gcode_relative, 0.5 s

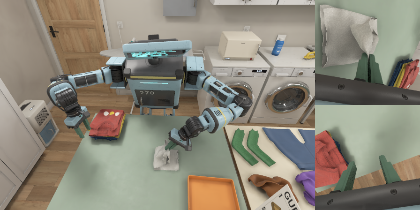R 491 -323 209, 3 14 -99, 98 -18 1, 49. L 471 97 83, 7 -61 -79, -3 -80 61, 3. Base. Camera 1082 93 869, -78 -6 -62, -7 100 -1

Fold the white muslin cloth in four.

T2 G91 G1 X0.4 Y42.1 Z-33.6 A-14.0 B1.4 C-1.2 S2.8
